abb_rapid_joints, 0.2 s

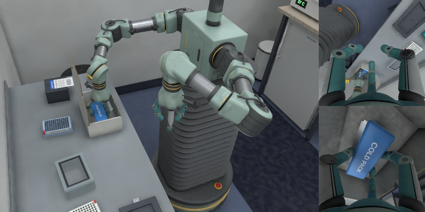R joints 84 18 -97 84 -125 97 38, 535 -62 861, 0 0 -100, -100 2 0, 58, tips 0 -50 146, 26 16 145, -26 16 145. L joints 107 66 -80 118 -125 141 68, 379 343 1111, 0 0 -100, 40 92 0, 49, tips 0 32 147, 28 -16 147, -28 -16 146. Torso joints 365. Base. Camera 737 1014 1842, -32 -68 -66, -92 39 4
T_ROB_R: MoveAbsJ [83.8,18.3,-96.9,84.2,-124.5,96.6,38.3], vmax, fine, tool0;
T_ROB_R: g_MoveTo 58.2;
T_ROB_R: Set_thumb [0.0,-50.0,146.4];
T_ROB_R: Set_index [26.1,16.0,145.3];
T_ROB_R: Set_middle [-26.1,16.3,145.0];
T_ROB_L: MoveAbsJ [107.5,66.3,-79.6,117.9,-125.3,141.0,67.6], vmax, fine, tool0;
T_ROB_L: g_MoveTo 48.8;
T_ROB_L: Set_thumb [0.0,32.5,146.6];
T_ROB_L: Set_index [28.1,-16.4,146.9];
T_ROB_L: Set_middle [-27.8,-16.2,146.3];
Set_torso [365.5];
Set_base [0.0,0.0,0.0];

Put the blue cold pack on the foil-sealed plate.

T_ROB_R: MoveAbsJ [83.2,18.2,-97.0,84.0,-125.0,95.9,38.7], vmax, fine, tool0;
T_ROB_R: g_MoveTo 43.8;
T_ROB_R: Set_thumb [0.0,-44.0,146.4];
T_ROB_R: Set_index [26.1,13.0,145.3];
T_ROB_R: Set_middle [-26.1,13.3,145.0];
T_ROB_L: g_MoveTo 48.9;
T_ROB_L: Set_thumb [0.0,32.5,147.2];
T_ROB_L: Set_index [28.4,-16.7,147.0];
T_ROB_L: Set_middle [-28.2,-16.8,147.0];
Set_base [-0.1,0.0,0.0];
